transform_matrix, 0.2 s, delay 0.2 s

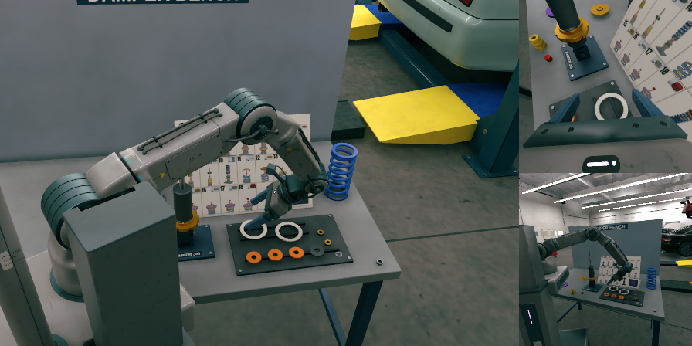R 151 -492 90, 50 50 -71, 71 -71 0, 97. Base. Camera -647 177 1053, 60 -51 -62, -61 -79 6
matrix: 0.502 0.708 0.497 0.151 0.502 -0.707 0.499 -0.492 0.704 -0.001 -0.710 0.090; gripper: 0.097
base: 0.000 0.000 0.000

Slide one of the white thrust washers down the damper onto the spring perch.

matrix: 0.471 0.748 0.467 0.147 0.530 -0.664 0.528 -0.511 0.705 -0.001 -0.709 0.061
base: 0.000 0.000 0.001
